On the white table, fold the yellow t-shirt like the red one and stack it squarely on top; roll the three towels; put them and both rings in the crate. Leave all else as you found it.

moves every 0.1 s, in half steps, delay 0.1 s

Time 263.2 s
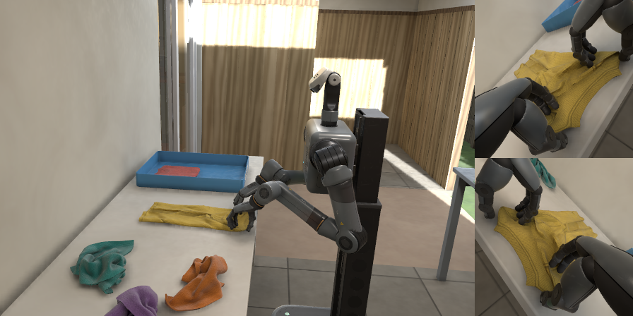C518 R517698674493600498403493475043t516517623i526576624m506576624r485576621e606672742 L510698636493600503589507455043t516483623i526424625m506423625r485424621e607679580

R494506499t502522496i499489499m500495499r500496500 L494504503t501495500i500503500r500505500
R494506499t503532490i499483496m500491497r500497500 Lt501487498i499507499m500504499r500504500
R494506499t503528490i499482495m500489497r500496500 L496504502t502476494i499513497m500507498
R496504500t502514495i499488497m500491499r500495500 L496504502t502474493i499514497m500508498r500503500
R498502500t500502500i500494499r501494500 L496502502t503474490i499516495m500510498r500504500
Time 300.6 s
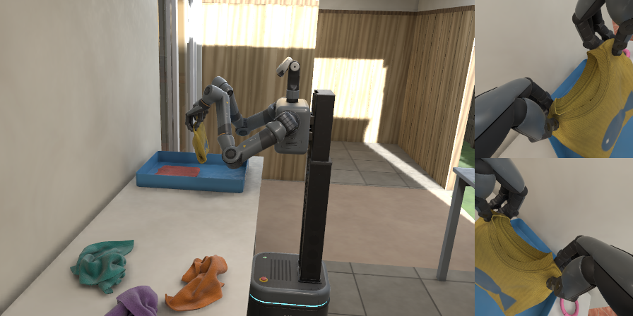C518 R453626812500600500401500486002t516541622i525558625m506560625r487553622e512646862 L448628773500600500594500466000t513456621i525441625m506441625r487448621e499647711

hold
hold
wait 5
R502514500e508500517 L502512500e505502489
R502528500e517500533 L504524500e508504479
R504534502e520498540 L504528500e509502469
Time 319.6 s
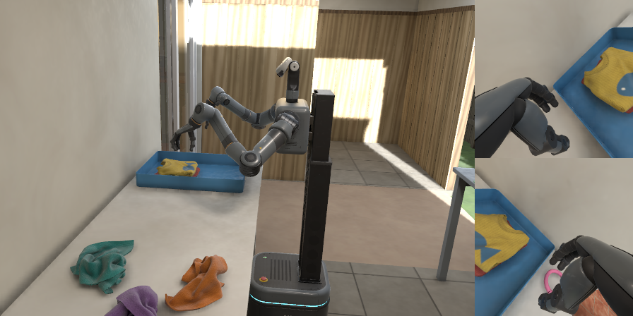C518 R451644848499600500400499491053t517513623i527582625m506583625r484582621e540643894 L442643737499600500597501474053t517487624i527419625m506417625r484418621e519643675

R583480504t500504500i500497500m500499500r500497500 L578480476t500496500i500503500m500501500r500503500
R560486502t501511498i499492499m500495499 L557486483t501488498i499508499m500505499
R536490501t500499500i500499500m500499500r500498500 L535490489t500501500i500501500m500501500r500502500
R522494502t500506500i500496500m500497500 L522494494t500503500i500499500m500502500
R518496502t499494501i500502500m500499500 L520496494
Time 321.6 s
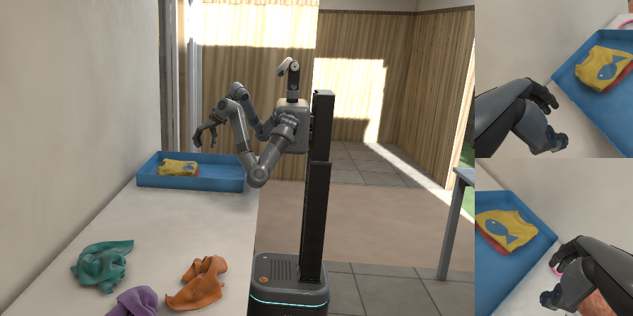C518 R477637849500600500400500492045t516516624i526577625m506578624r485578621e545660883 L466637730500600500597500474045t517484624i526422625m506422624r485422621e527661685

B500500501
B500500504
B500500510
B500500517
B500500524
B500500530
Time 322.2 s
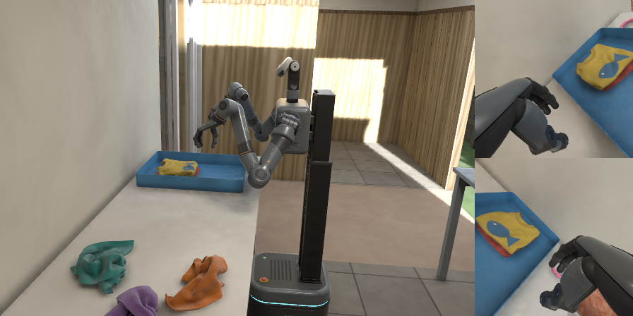C518 R475637846500600500401500489045t516516624i526577625m506578624r485578621e543660882 L467637727500600500597500476045t517484624i526422625m506422624r485422621e530661684

R500500498 L500500498 B500500536
B500500542
L502500498 B500500547
B500500552
B500500557
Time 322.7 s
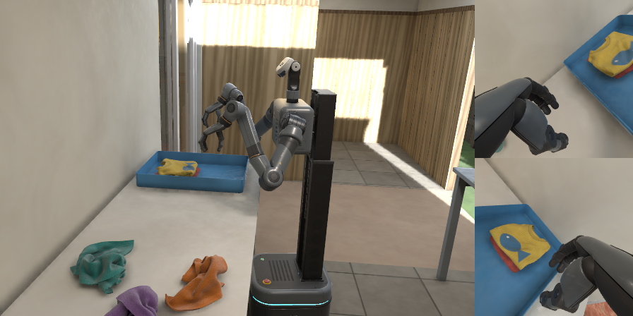C518 R467637830500600500403500475045t516516624i526577625m506578624r485578621e529660875 L476637710500600500600500490045t517484624i526422625m506422624r485422621e544661677

R500500498 B500500562
L500500498 B500500567
B500500571
B500500575
B500500578
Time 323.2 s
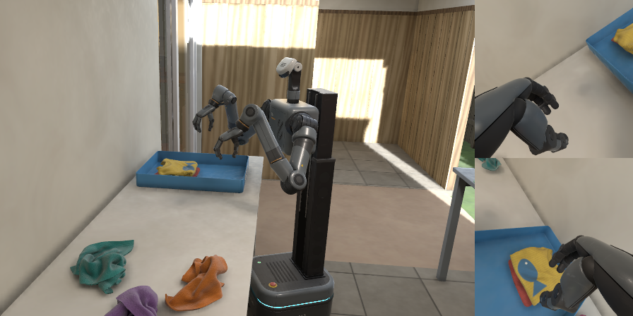C518 R458637801500600500412500453045t516516624i526577625m506578624r485578621e508660859 L495637686500600500599500514045t517484624i526422625m506422624r485422621e569661670

R500498500 B500500580
B500500583
B500500585
B500500586
B500500586
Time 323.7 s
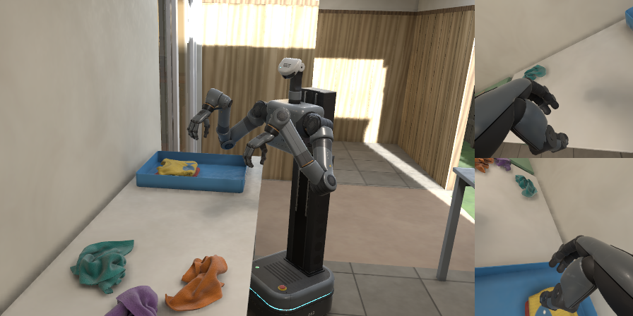C518 R457637762500600500429500429045t516516624i526577625m506578624r485578621e487660832 L527637664500600500590500543045t517484624i526422625m506422624r485422621e602661670

B500500587
B500500587
B500500586
B500500585
B500500583
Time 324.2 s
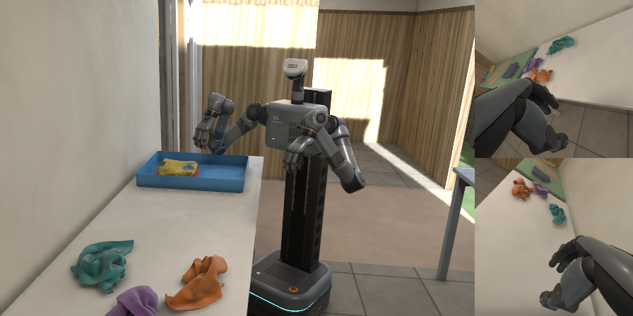C518 R469637722500600500455500410045t516516624i526577625m506578624r485578621e476660798 L566637651500600500572500569045t517484624i526422625m506422624r485422621e636661681

B500500581
B500500578
B500500575
B500500571
B500500567
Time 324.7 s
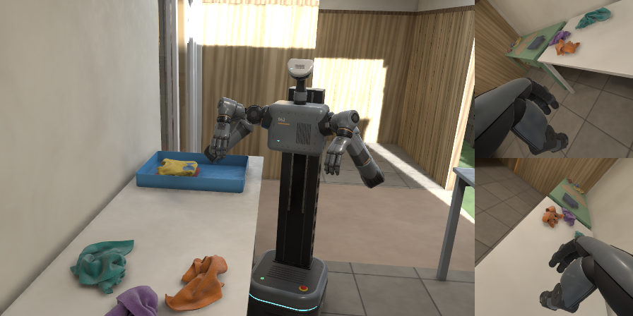C518 R492637690500600500484500401045t516516624i526577625m506578624r485578621e475660765 L605637651500600500549500587045t517484624i526422625m506422624r485422621e663661700

B500500562
B500500558
B500500553
L498500500 B500500547
B500500541
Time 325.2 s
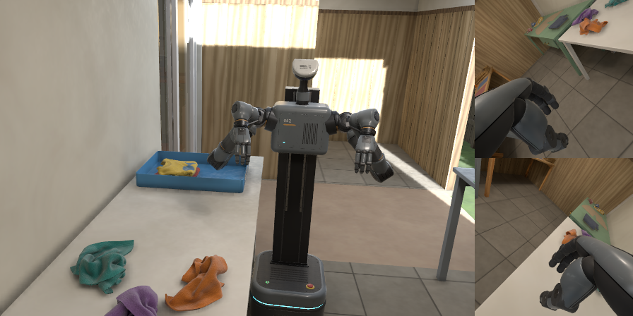C518 R514637671500600500507500400045t516516624i526577625m506578624r485578621e481660740 L634637659500600500528500596045t517484624i526422625m506422624r485422621e679661719

R498500502 B500500535
B500500530
B500500524
B500500517
R498500500 L498500500 B500500510
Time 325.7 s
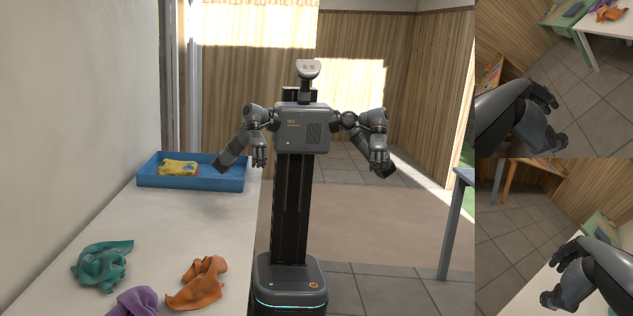C518 R529637663500600500519500402045t516516624i526577625m506578624r485578621e487660727 L649637666500600500515500599045t517484624i526422625m506422624r485422621e686661732

hold
B503500501
B508500500
B515500499
B521500499
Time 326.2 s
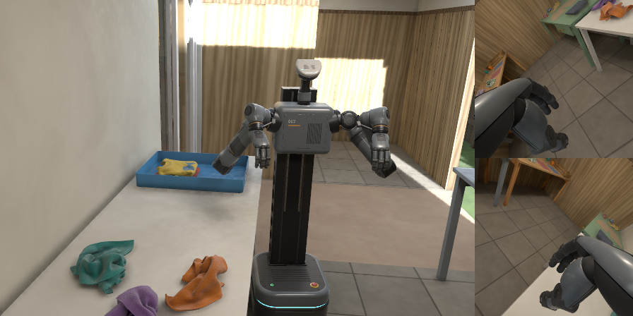C518 R531637661500600500521500402045t516516624i526577625m506578624r485578621e488660724 L650637666500600500513500599045t517484624i526422625m506422624r485422621e686661732

B526500499
B532500500
B538500500
B543500500
R500502496 B547500499
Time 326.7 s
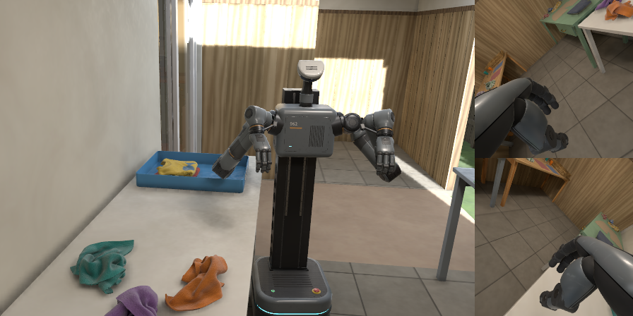C518 R531637646500600500521500402045t516516624i526577625m506578624r485578621e488660709 L651637651500600500513500599045t517484624i526422625m506422624r485422621e687661717

B551500499
B556500500
B560500500
B563500500
B566500499
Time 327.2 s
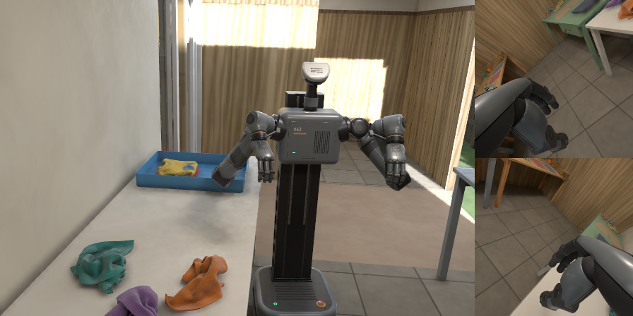C518 R532637617500600500521500402045t516516624i526577625m506578624r485578621e489660681 L652637622500600500513500599045t517484624i526422625m506422624r485422621e688661688

B569500499
B571500499
B573500500
B574500500
B574500499
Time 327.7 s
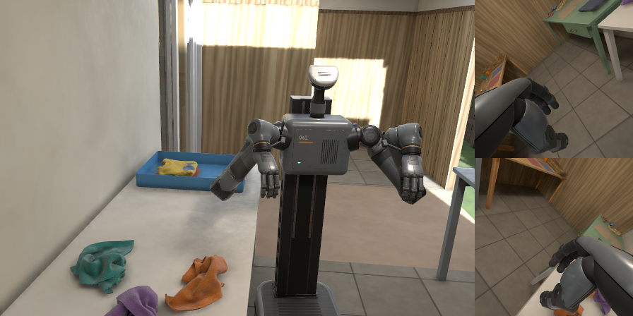C518 R533637580500600500521500402045t516516624i526577625m506578624r485578621e490660644 L653637584500600500514500599045t517484624i526422625m506422624r485422621e689661651

B575500499
B574500499
B573500500
B572500500
B570500500
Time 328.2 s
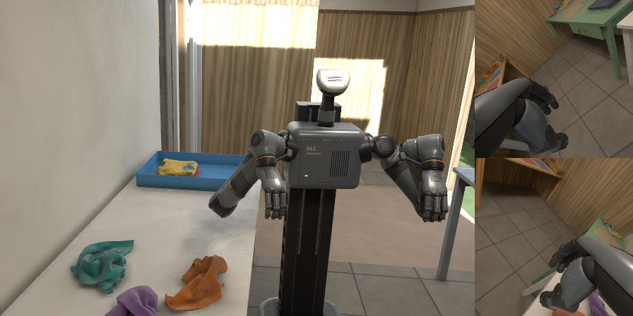C518 R534637540500600500521500402045t516516624i526577625m506578624r485578621e491660604 L654637544500600500514500599045t517484624i526422625m506422624r485422621e690661610

B568500499
B565500499
B561500499
B558500500
B554500500
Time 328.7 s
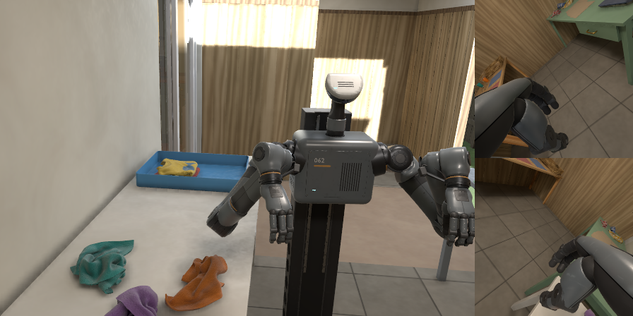C518 R534637503500600500520500402045t516516624i526577625m506578624r485578621e492660568 L654637508500600500514500599045t517484624i526422625m506422624r485422621e691661574

B550500500
B545500500
B540500500
B535500500
B529500499
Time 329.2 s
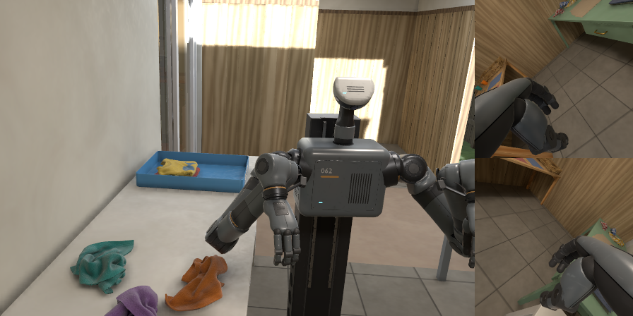C518 R535637477500600500520500402045t516516624i526577625m506578624r485578621e493660542 L655637481500600500514500599045t517484624i526422625m506422624r485422621e692661548

B523500499
B518500500
B512500500
hold
B501500498
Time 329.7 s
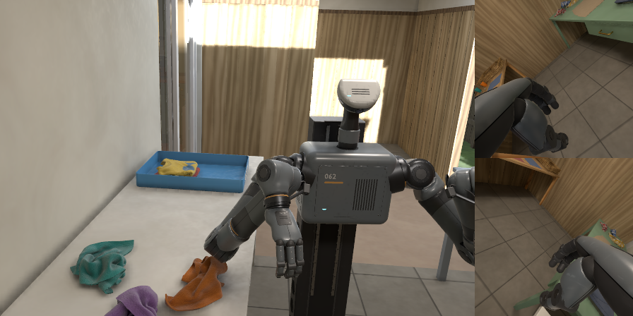C518 R535637466500600500520500402045t516516624i526577625m506578624r485578621e493660530 L655637470500600500514500599045t517484624i526422625m506422624r485422621e692661536

B500500493
B500500486
L498500498 B500500479
B500500472
R498500502 L498500500500502500500 B500500466
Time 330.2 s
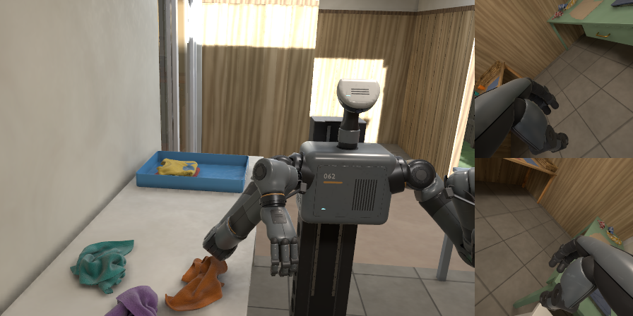C518 R531637468500600500517500401045t516516624i526577625m506578624r485578621e491660533 L651637468500600500518500598045t517484624i526422625m506422624r485422621e690661533

L498500500 B500500461
R498500502 B500500455
B500500450
B500500444
L498498500 B500500440
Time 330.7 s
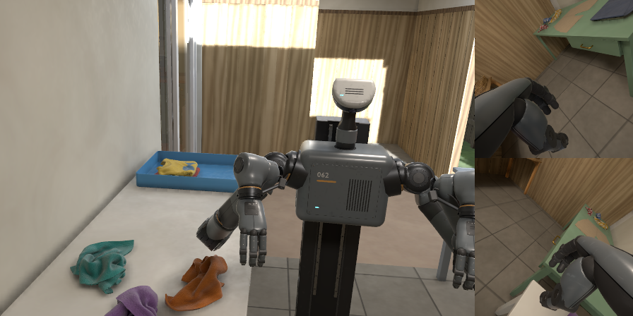C518 R514637479500600500502500400045t516516624i526577625m506578624r485578621e485660550 L633637460500600500533500594045t517484624i526422625m506422624r485422621e681661518

B500500435
B500500431
B500500426
R499500503 B500500423
B500500420
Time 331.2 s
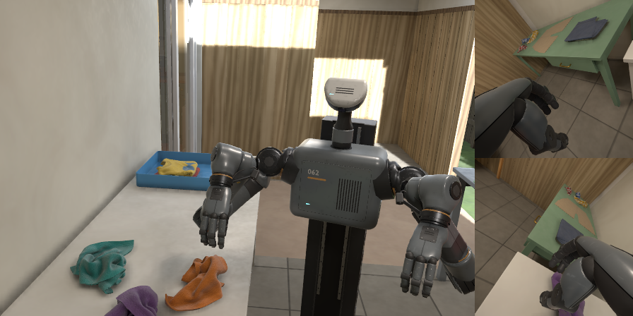C518 R491637501500600500477500403045t516516624i526577625m506578624r485578621e480660577 L601637453500600500555500583045t517484624i526422625m506422624r485422621e663661498

B500500418
B500500416
B500500415
L498500501 B500500413
B500500412
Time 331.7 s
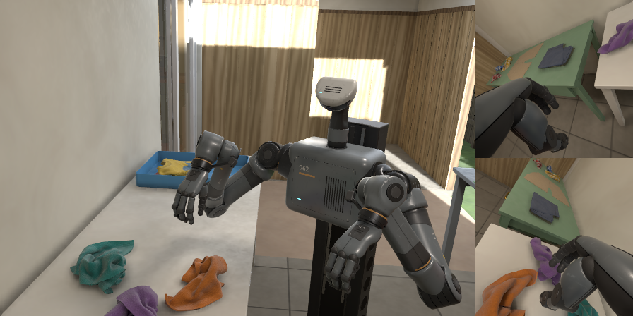C518 R471637535500600500449500414045t516516624i526577625m506578624r485578621e484660611 L562637456500600500578500563045t517484624i526422625m506422624r485422621e634661480

B500500412
B500500414
B500500415
B500500417
B500500418
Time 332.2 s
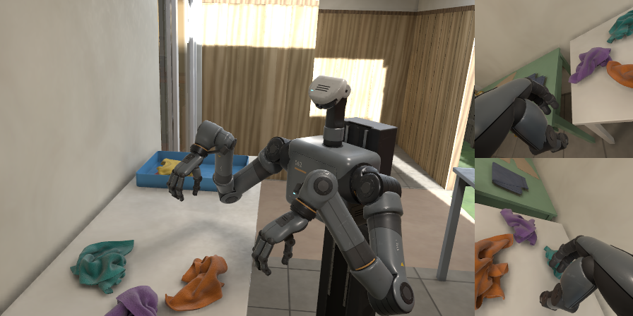C518 R462637576500600500424500435045t516516624i526577625m506578624r485578621e498660643 L523637473500600500594500535045t517484624i526422625m506422624r485422621e599661472

B500500421
R500498500 B500500424
L503500499 B500500428
B500500432
B500500436
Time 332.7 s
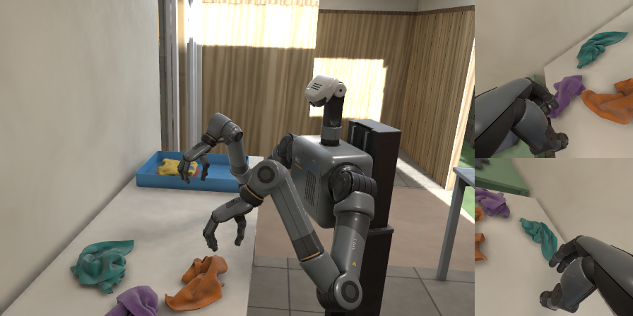C518 R466637613500600500409500459045t516516624i526577625m506578624r485578621e519660668 L494637497500600500600500507045t517484624i526422625m506422624r485422621e567661475

B500500441
R500500498 B500500447
B500500452
B500500457
B500500462
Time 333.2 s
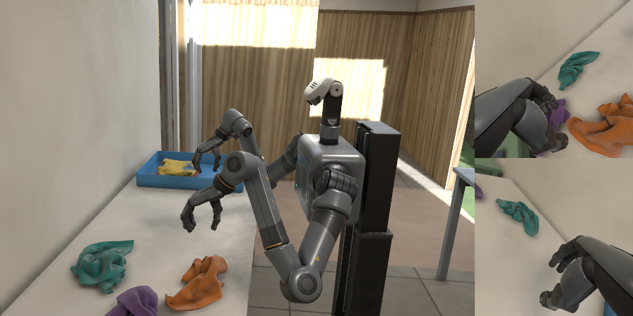C518 R475637639500600500402500480045t516516624i526577625m506578624r485578621e539660681 L479637519500600500599500485045t517484624i526422625m506422624r485422621e545661482

B500500469
L500500498 B500500476
R500500498 B500500482
R498500496 L502500496 B500500488
hold
